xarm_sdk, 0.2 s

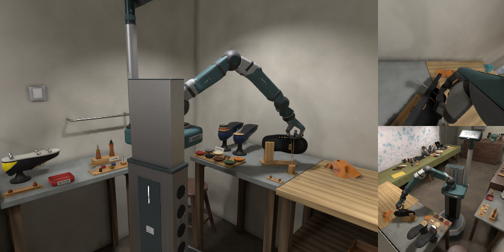R 543 -447 159, 15 19 -97, 44 -89 -11, 0, tips 18 38 107, 19 52 108, 7 45 63. Base. Camera -869 -701 495, 81 55 -19, 56 -83 0
arm.set_servo_cartesian([542.8, -447.2, 159.4, -173.8, -12.4, 25.1])
arm.set_gripper_position(0)
arm.move_thumb(17.8, 37.9, 106.6)
arm.move_index(19.2, 51.7, 108.2)
arm.move_middle(6.9, 44.7, 62.8)
base.move(0.0, 0.0, 0.0)

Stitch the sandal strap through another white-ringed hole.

arm.set_servo_cartesian([542.9, -447.3, 159.4, -173.9, -12.3, 25.1])
arm.set_gripper_position(46)
arm.move_thumb(17.8, 30.9, 107.6)
arm.move_index(18.2, 61.7, 108.2)
arm.move_middle(6.9, 43.7, 66.8)
base.move(0.2, 0.0, 0.0)
